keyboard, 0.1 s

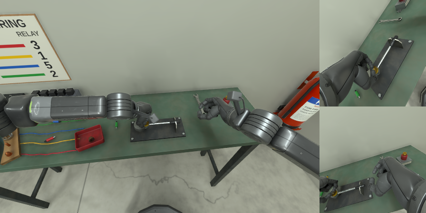R 150 405 365, -71 64 28, 37 0 93, 5, tips 17 33 106, 18 62 108, 7 44 74, -10 41 66, -21 39 59. L -62 482 364, 0 100 0, -39 0 -92, 0, tips 17 -36 105, 19 -57 107, 7 -44 68, -10 -40 61, -21 -39 55. Head 2 45. Camera 1406, 0 72 69, 100 0 0

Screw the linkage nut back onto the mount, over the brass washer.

R> x1 L> r1 e8 thumb -1 1 1 index -1 -1 2
